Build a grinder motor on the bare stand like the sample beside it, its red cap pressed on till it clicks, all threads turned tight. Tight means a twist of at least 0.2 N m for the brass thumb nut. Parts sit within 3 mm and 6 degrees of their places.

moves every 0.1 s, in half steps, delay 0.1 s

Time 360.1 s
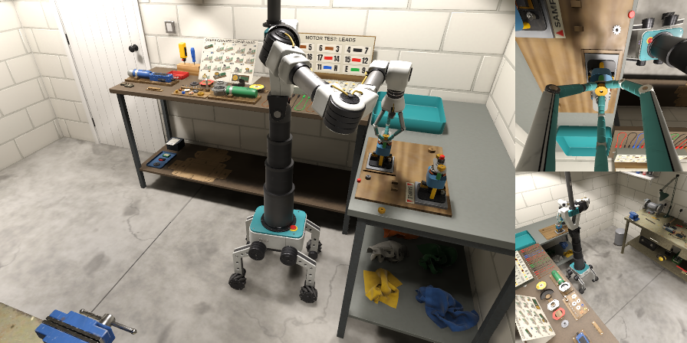C533 R628660557510597524454483587020t500484699i515507699m485509699e558596475

R499498506516646535500
R501498504516644535500t500508498i485498495m512490495
R501498504516644535500
R501498504516644535500e493510500
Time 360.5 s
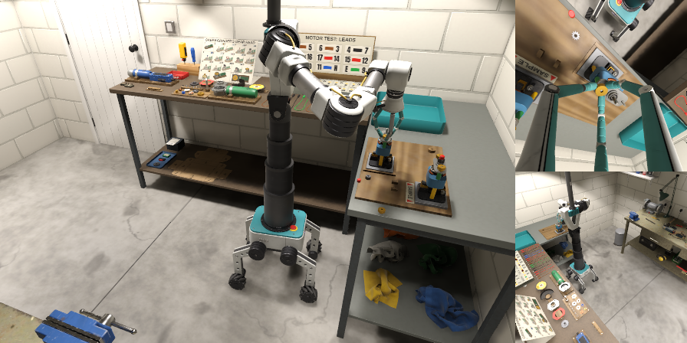C533 R628660558510597524538474589020t500484698i514508699m485509699e557599476

R501498504516646535500
R501498504516646535500
R499500503516646535500
R499500503516644535500
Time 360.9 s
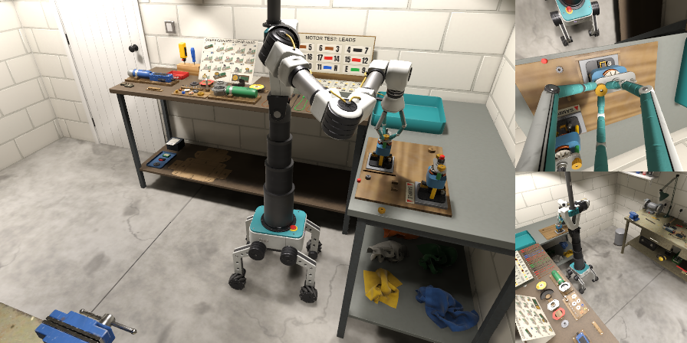C533 R628660558510597524595484526020t500484698i514508699m486508699e557602477

R499500503516644535500e490512499
R499498503516644535500
R499498503516646535500
R498498504516646535500
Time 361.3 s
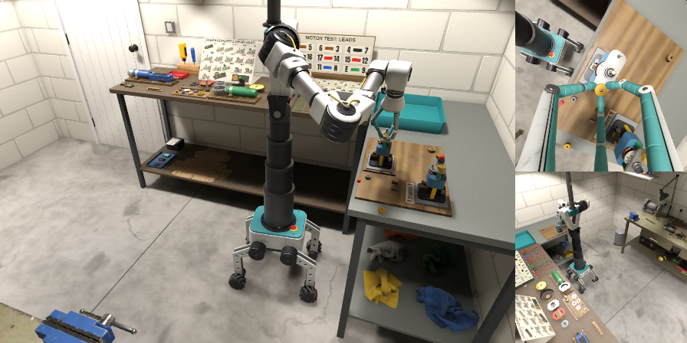C533 R629660558510597524583505445020t500483699i514508699m485508698e557604478

R498500504516646535500
R498500504516644535500
R498500504515636533500e491514501
R498500504511598524500
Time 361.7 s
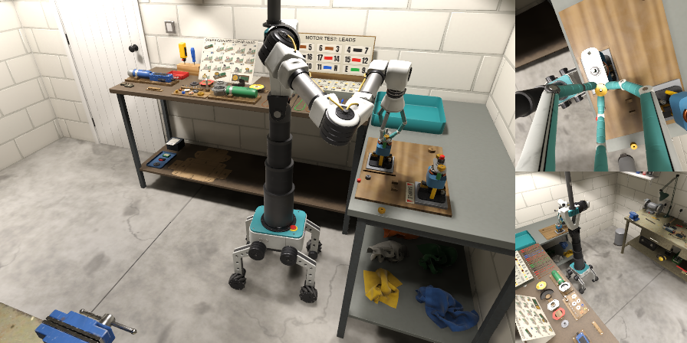C533 R629660558510597524522521405020t500483699i514508698m485508698e557607479

hold
hold
hold
hold
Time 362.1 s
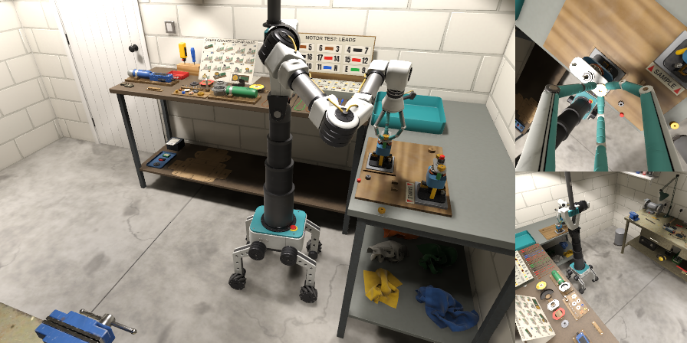C533 R629660558510597523478525406020t500483699i513508698m485508699e557608479

R498496504495456489500t500507498i490498498m509493497
R498492504491412479500t500502499i497499499m503498499
R498492504488376470500t500499500i501500500m500501500
R497494502488366467500t500499500i502499500m500501500
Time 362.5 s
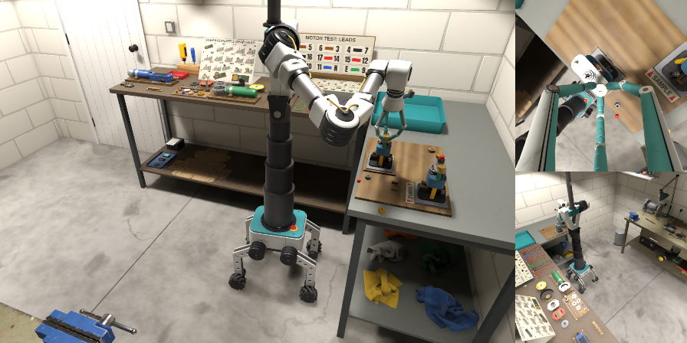C533 R629659558510597523507523403022t500483699i513510698m484508699e557607479

R498494501487364465500t500498500i502499500m499502500
R499496503487364465500t500498500e495478489
R498498504485364467500
R499498503485364467500
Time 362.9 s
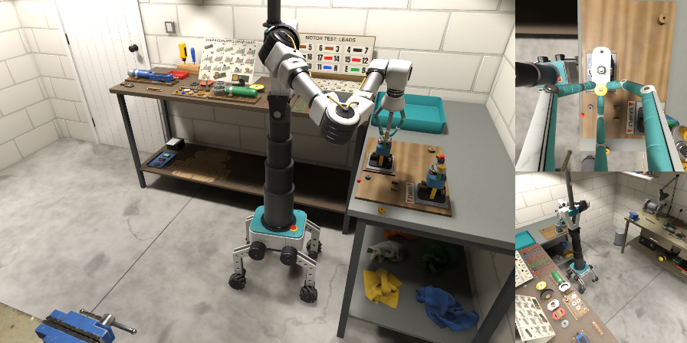C533 R629659558510596524578507438025t500481699i515509699m482509699e557604477

R499498503485366467500
R499498503485366467500
R499498503485364467500t500499500i502501500m500501500
R498498501485364467500e497480492
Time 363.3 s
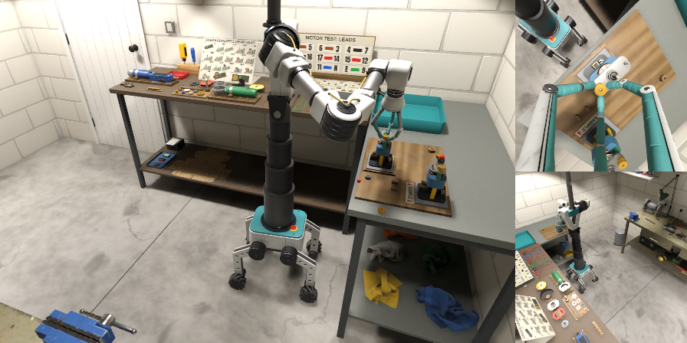C533 R629659558510596524598487512026t500480699i515509699m482510699e557602477

R498498501485364467500
R499496503485364467500t500499501i502501501
R498498504485364467500m499500501
R498498504485364467500
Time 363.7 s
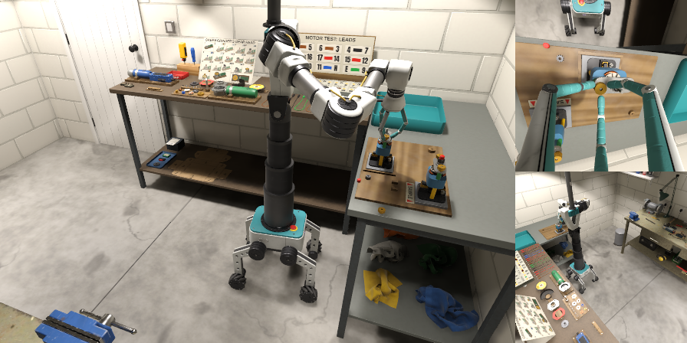C533 R629659558510597524556474579029t500479699i518511699m482510699e557599476

R498498504485366467500
R498498504485364467500
R499498503485364467500e498482494
R499498503485364467500
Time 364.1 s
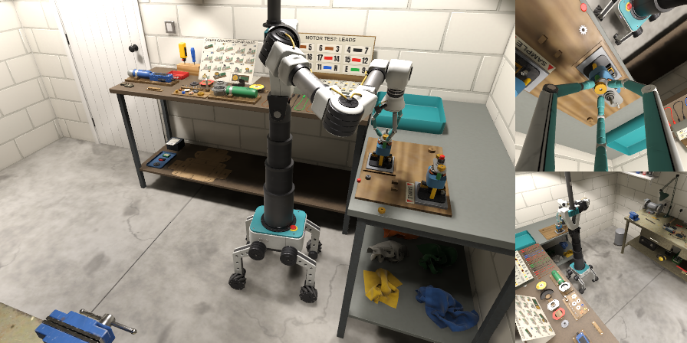C533 R628659558510597524477478595030t500479700i519511700m481510700e558597476

R498498501485366467500
R497498502485366467500
R497498502485364467500
R499496503485364467500
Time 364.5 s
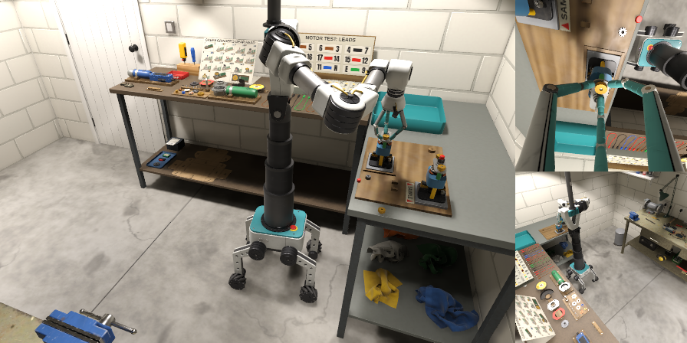C533 R628659558510597524414496550030t500479700i519511700m481510700e558595475

R499496503485364467500
R499498503485364467500e496484493
R498502504485364467500
R499506503486372468500
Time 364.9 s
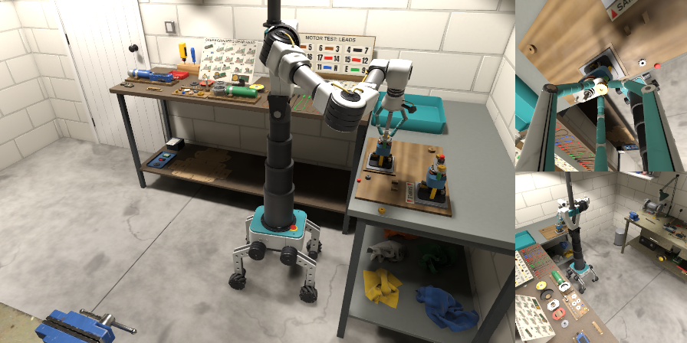C533 R628659558510597523405516473030t500479700i519511700m481510700e559593475

R499504503490410478500
R498502501495452489500
R498498501499484496500
hold
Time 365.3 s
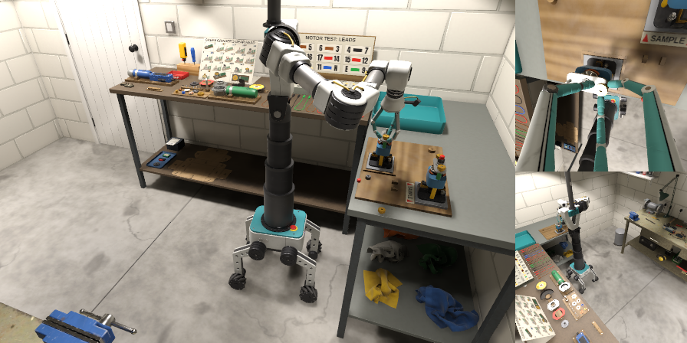C533 R629660558510597523432524431030t500479700i519511700m481510700e558592475

hold
R498498504
hold
hold
R498498504
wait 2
R498498504t500506500i496497500m506497500
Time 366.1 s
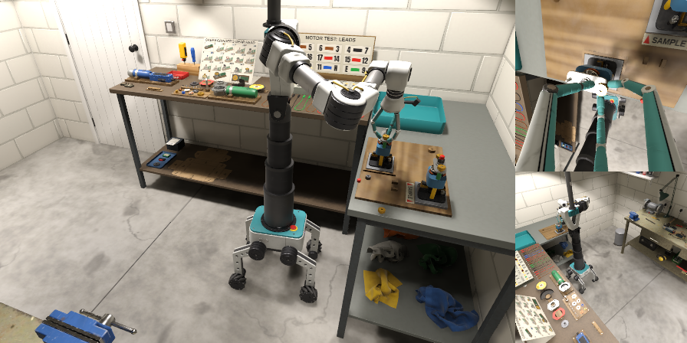C533 R628660558510597524432524430030t500479700i519511700m481510700e558592474

R498498504498504501500
R498498504499508503500t500506500i496497500
R499498503501520504500t500503499i497498499m503498499
R499498503506558513500t500507498i491495497m508495497
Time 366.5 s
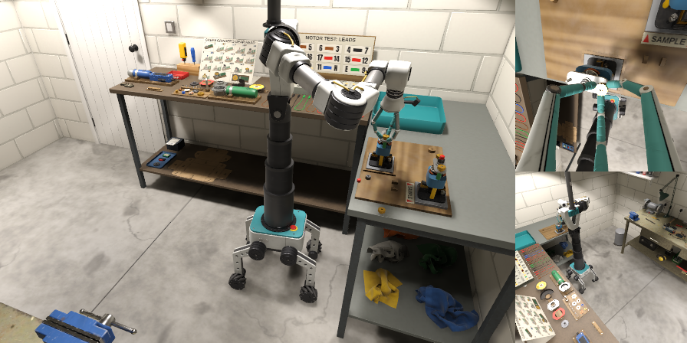C533 R628660558510597523430524432022t500483700i517509700m486508700e558592475

R499498503511598524500t500510496i486493495m513492495
R498498504514630532500t500511496i484492494m514491494
R498498504516640535500i485493494e494506499
R497498502516644535500
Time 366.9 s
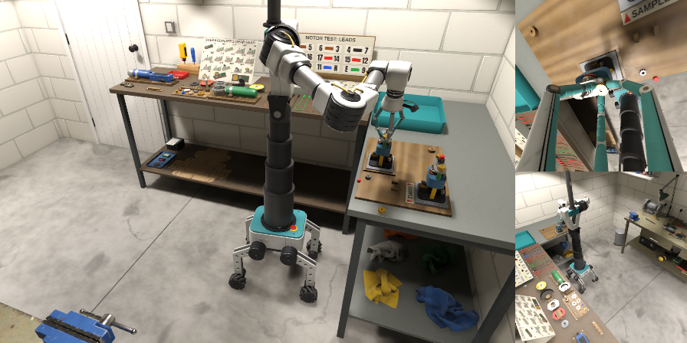C533 R629660558510597524401512492020t500484699i516508699m487508700e558594475

R497498502516644535500i485494495
R495498503514644536500
R495498503514644536500
R495498503515644538500
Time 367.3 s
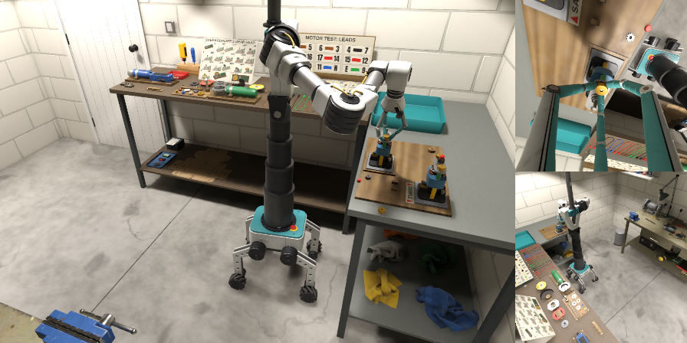C533 R629660558510597523428491569020t500484699i516508699m486507700e558596475

R496498505517644537500
R496498505517644537500e493510500
R494498506516644535500
R494498506516644535500i485494495m514494494
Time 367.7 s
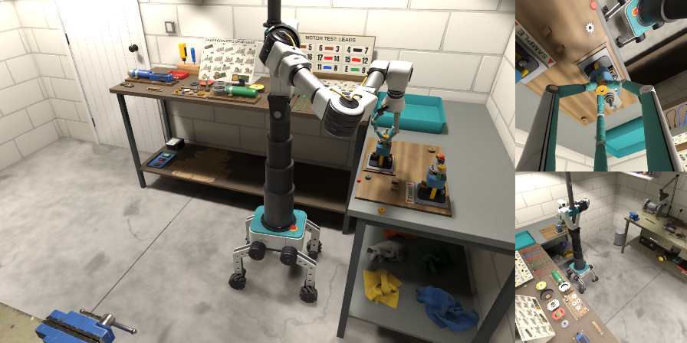C533 R629660557510597524507475597019t500485699i515509699m486507700e558598476

R495498508516644535500
R495498508516644535500
R498500508516644535500
R498498508516646535500e493510500
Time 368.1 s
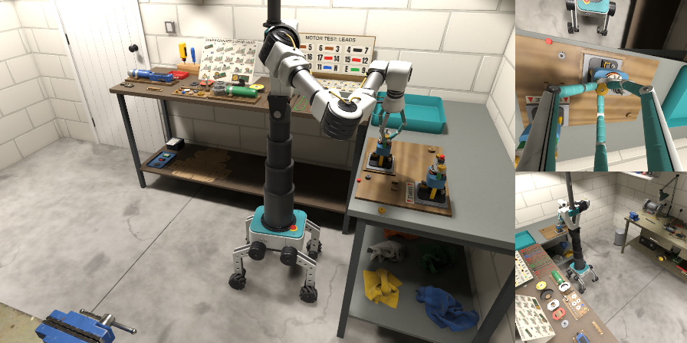C533 R628660557510597523581478555019t500485698i515509700m486507699e557601477

R498498508516646535500
R498498508517644534500i485492494m514495496
R498500508517644534500
R500498507517644534500
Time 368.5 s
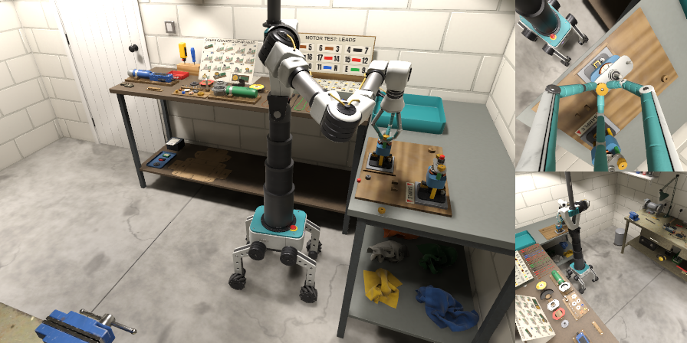C533 R628660557510597524596496473019t500485699i516509700m487507698e557604477

R500498507516644535500
R502498506516644535500
R502500506516646535500e492514503
R502500506516646535500i484494494m513495496
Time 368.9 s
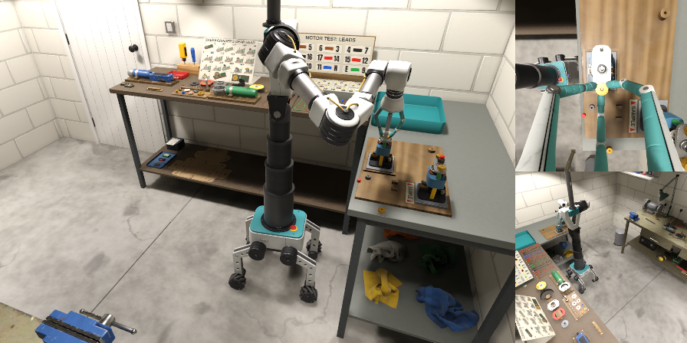C533 R628660558510597523542517411019t500484699i516508699m487507698e557607479

R502500506516638532500
R501500504510598522500
R501500504505552511500
hold
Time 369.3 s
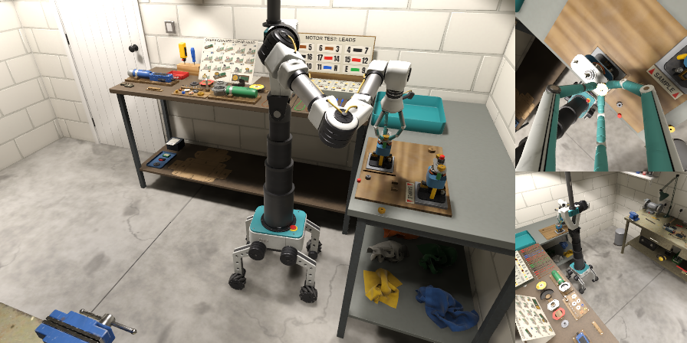C533 R628660558510597523481525405019t500484699i516508698m487508698e556609480

hold
hold
R499496503498454489500t500507498i488496497m510496498
R499492503493410478500t500502499i496499499m503499499
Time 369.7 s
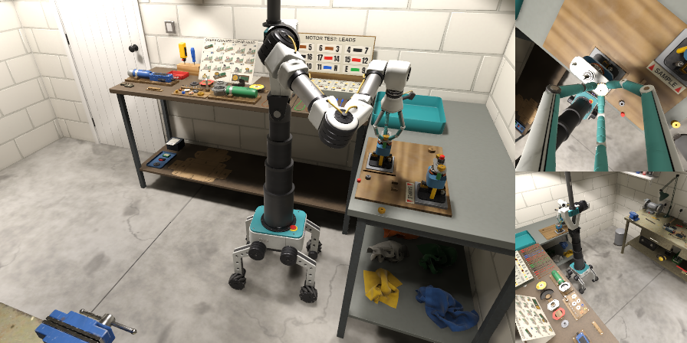C533 R628660558510597523482525405019t500485699i515509698m486508699e556609480

R499492503488374470500t500499500i501500500m500501500
R499494503485364467500t500498500i502499500m500502499
R499496503485362467500t500498500i503499500m500502499e497476488
R499496503487362465500t500497500i502500500m500502499
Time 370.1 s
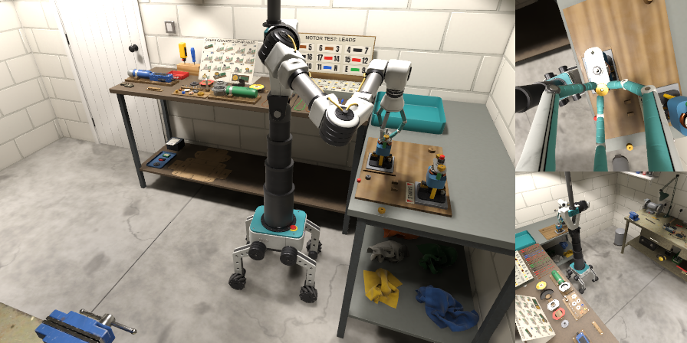C533 R628659558510597524556514419025t500483699i517510699m483509699e557606478

R501496502487362465500i502500500
R498498501485362467500i500499500
R499498503485362467500i499499500m502500500
R498498504485362467500
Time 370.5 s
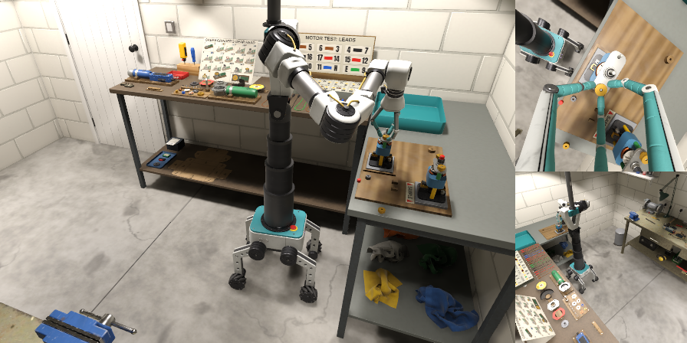C533 R628659558510596524599493485027t500481699i518510699m483510698e557603477

R498498504485360467500t500498500m500500501
R499498503485360467500e495482489
R499498503485362467500
R499498503485362467500i501501500m499500500
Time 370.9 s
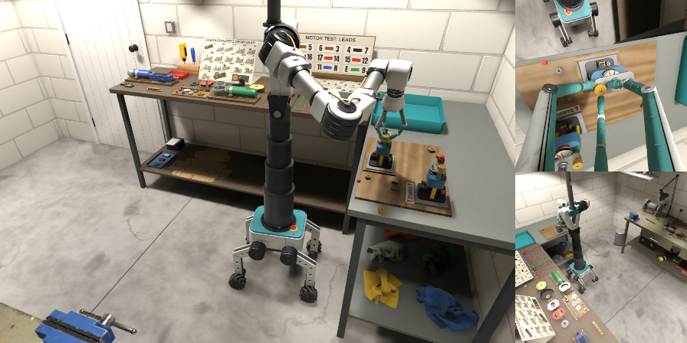C533 R628659558510597524582478553028t500479699i517509699m483510699e557602477

R498496504487362465500m499501500
R498498504485362467500
R497498502484362465500m499501500e498480494
R499498503484362465500
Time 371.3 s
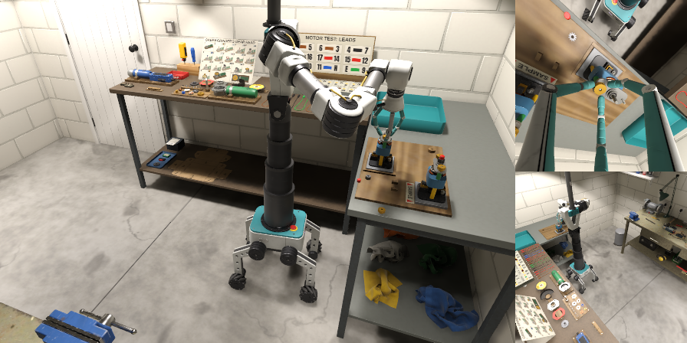C533 R628659558509597524502476597029t500479699i518510699m482511699e558599476

R499498503485360467500
R498498504485362467500
R498498501485362467500
R498498501487362465500
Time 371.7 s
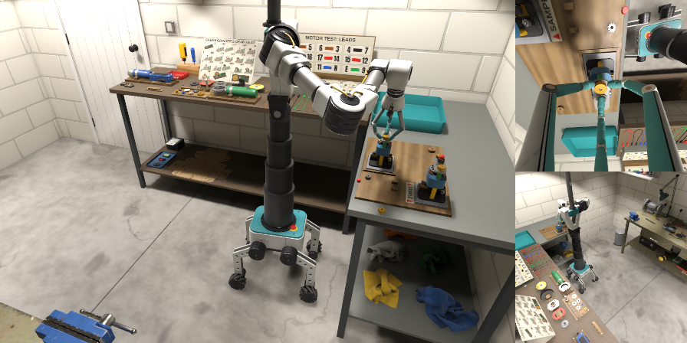C533 R628659558509597524435488575030t500479699i518510699m481511699e558596476

R498498501485362467500
R498498504485362467500
R498500504484362465500e496484493
R498504504487368465500
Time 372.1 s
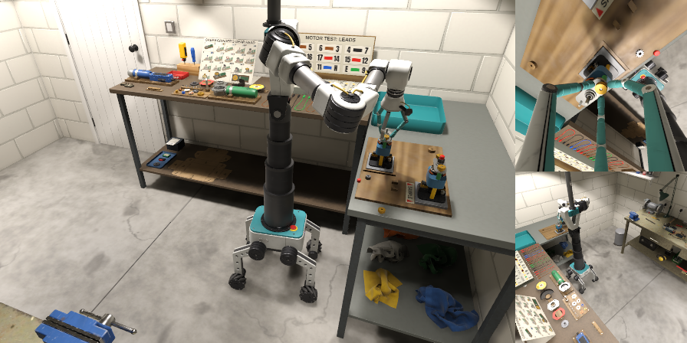C533 R628659558509597523400509504030t500479699i518510699m481511699e558595475

R498504501492406477500
R499502503495450489500
hold
R499498503499496498500
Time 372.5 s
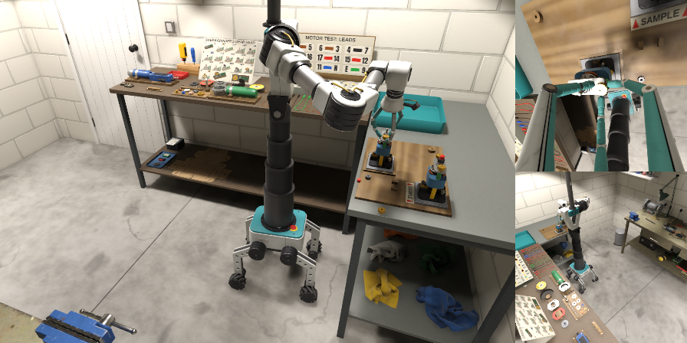C533 R628660558510597524413520454030t500479699i518510699m481511699e559593475

hold
R497498502
hold
R498498504500502500500t500504500i497498500m504498500
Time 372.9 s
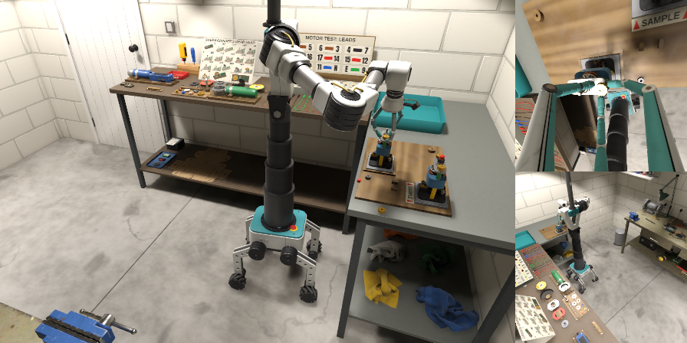C533 R628660558510597524414520454030t500479699i519511699m481511699e558593475

R499498503
R499498503501506502500m504498500
R499498503501512504500t500504500i501501500m504498500
R498498504504536509500t500502499i496498499m503498499
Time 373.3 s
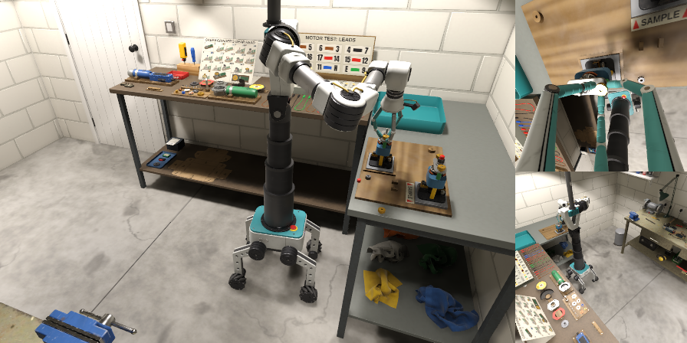C533 R628660558510597524412520457024t500482699i518510699m485509699e558593475

R498498504506574517500t500506498i491495497m508495497
R499498503510608527500t500503499i493496498m504496498
R499498503512628530500t500504499i493497498m504495498
R499498503515634533500t500505499i492496498m505494498
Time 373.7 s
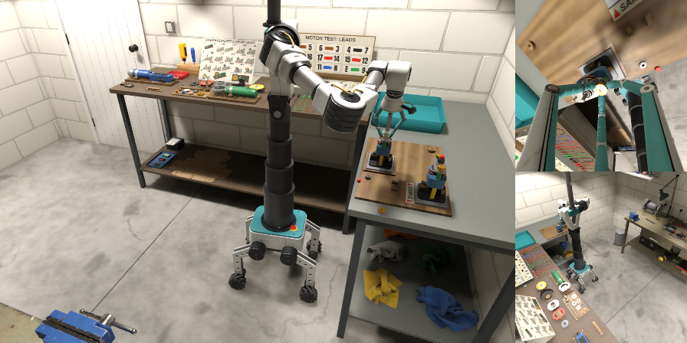C533 R628660558510597524401508508021t500483699i516509699m487509699e558595475

R499498503514634532500t500506498i491496497m506493497e492508498
R499498503515634533500m507493497
R498498504515634533500
R497498502515634533500t500506498
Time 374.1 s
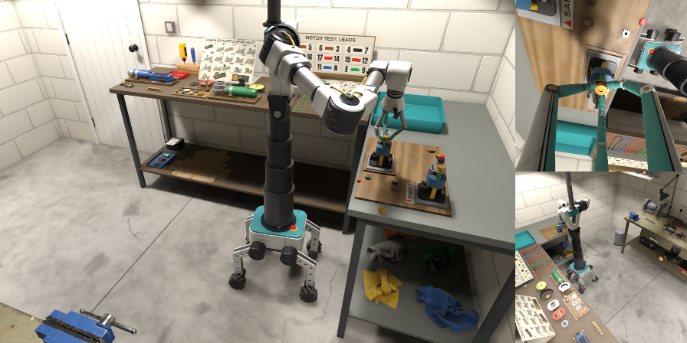C533 R629660558510597524436488576020t500483698i515508698m487509699e558597476

R497498502515634533500t500507498m507492496
R497498502513634535500
R498498504513636535500t500508498i492495497m508491496e494508499
R498498504515636533500t500509498i492493497m510490495
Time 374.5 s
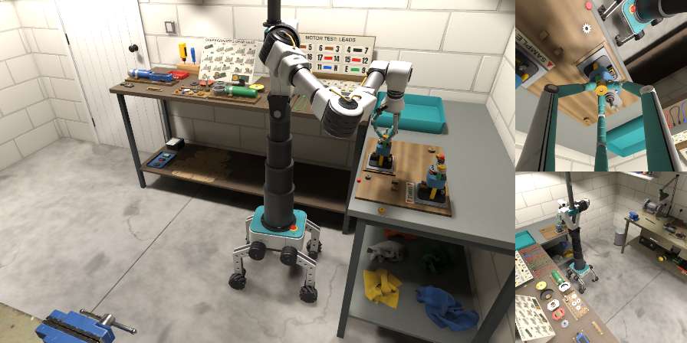C533 R629660558510597524512475596020t500483698i514509698m486509699e557599476

R496498505515636533500i491493497m511490495
R496500505515634533500
R496500505515634533500
R496500505515634533500i491492496m510490496
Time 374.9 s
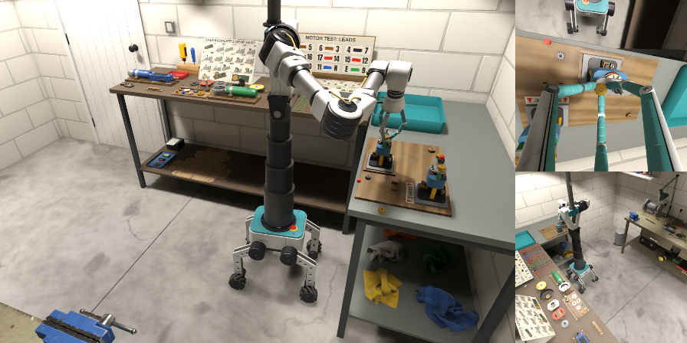C533 R629660558510597524580478556020t500483698i514509699m487508698e557602477

R496500505515634533500
R496500505515634533500
R496498505515634533500e493510500
R497498507515636533500
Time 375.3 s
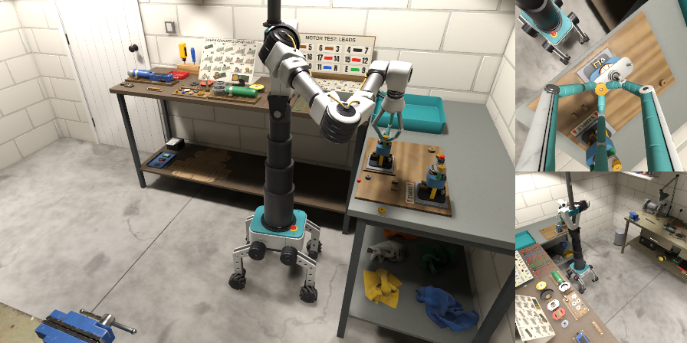C533 R629660558510597524599492490020t500483699i515508699m487509698e557604478

R497498507514636532500
R497498507514634532500t500510497m508489497
R497498507514634532500
R498498508516634532500i489495496m506488497
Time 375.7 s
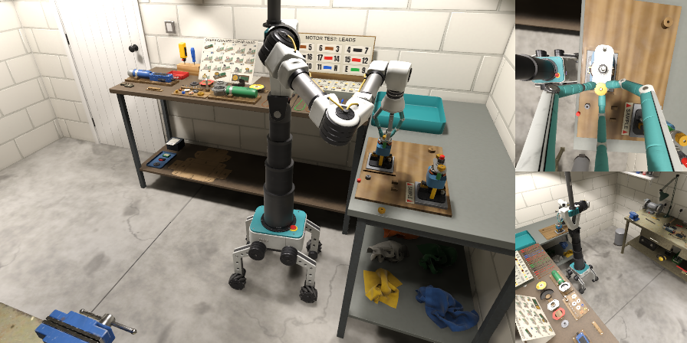C533 R628660557510597523562512422020t500483699i515507699m488509698e556606478

R498498508516636532500
R498500508513612527500e495510503
R500498507508570516500i490496497m506486497
hold
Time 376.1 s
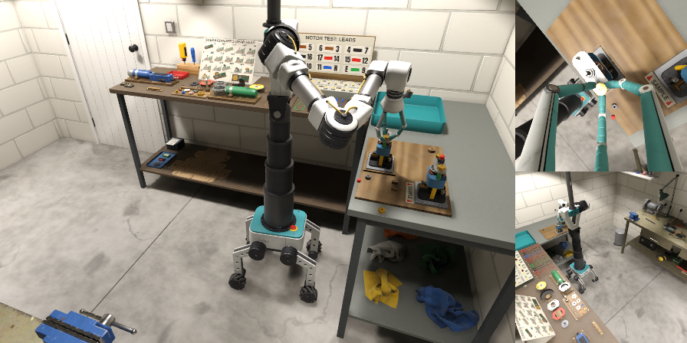C533 R628660557510597523488524404020t500483699i515507698m488510698e556609480

hold
Ri490497497m505485496
hold
R500498507501492497500t500508498i493498498m505491498
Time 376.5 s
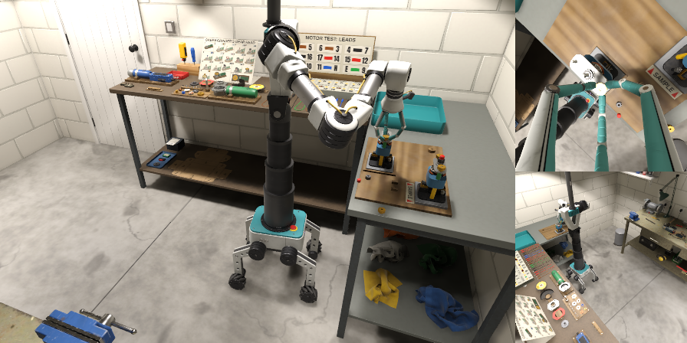C533 R628660557510597523485525404020t500483699i515507698m488510698e556609480

R500496507496458491500t500503499i498499499m501496499
R500492507491418482500t500499500i501500500m499500500
R501492509482388480500t500498500m499500500
R502492511474374481500t500497500i502499500m499501500
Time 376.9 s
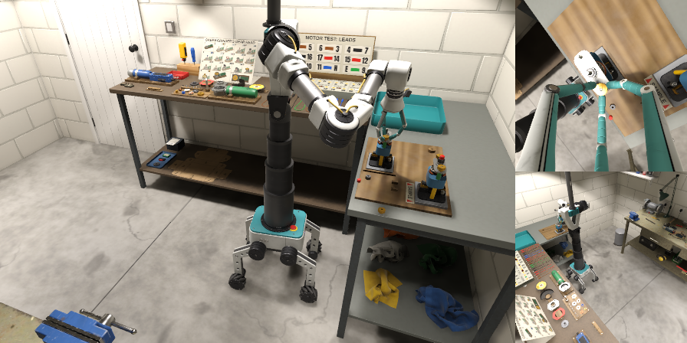C533 R628660558509597522522520404024t500482699i517509699m485510698e558608480

R502494511468372487500
R504496509466370491500
R504500509468370499500
R501504509472376501500e552474525
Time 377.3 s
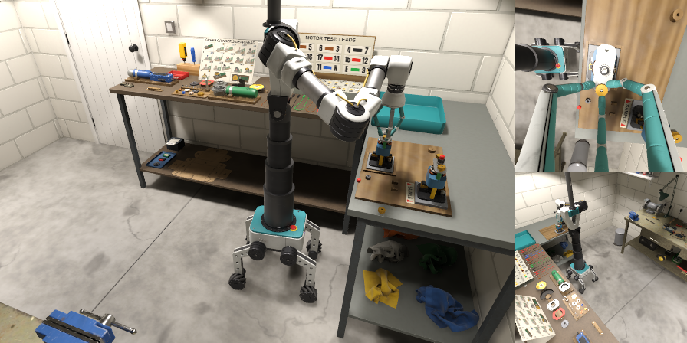C533 R629660558503600508583502444027t500479699i517508698m484512699e568605484

R500504507481412503500e534480516
Rm502500499
Rm503500499
hold
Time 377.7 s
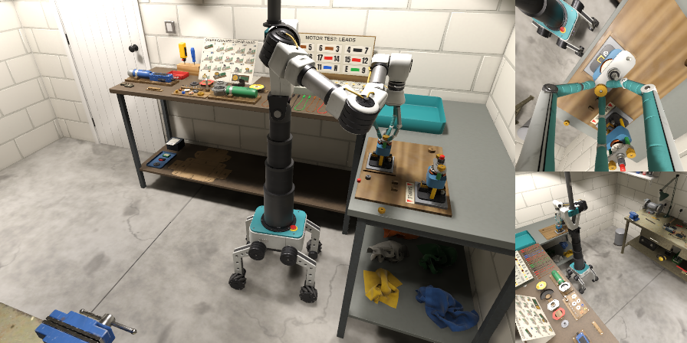C533 R629660558500600500598500480027t500479699i517508698m484512698e573602487

Rm503499500
R499498503500500500500
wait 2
Rt500504501i497500501m497498501
R498498504500502500500
R498498504500504500500t500504500i497500501m497499501
